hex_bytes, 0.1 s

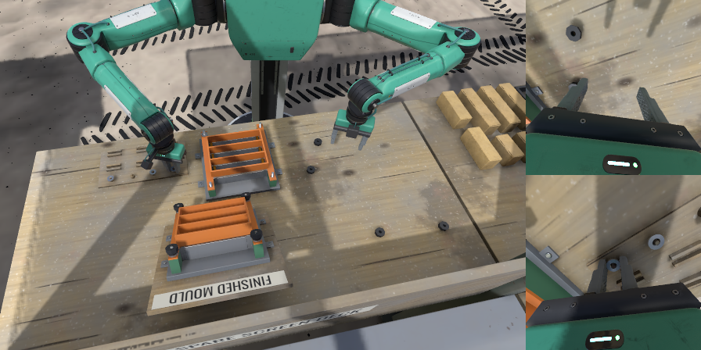R -294 925 616, 0 100 0, -98 0 20, 21. L 289 837 663, 0 100 0, 96 0 -28, 81. Base. Camera 953, 1 84 54, 100 -1 0

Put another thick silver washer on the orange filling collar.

7FE7FE7ED800800800FFF800800800800800800441800800800
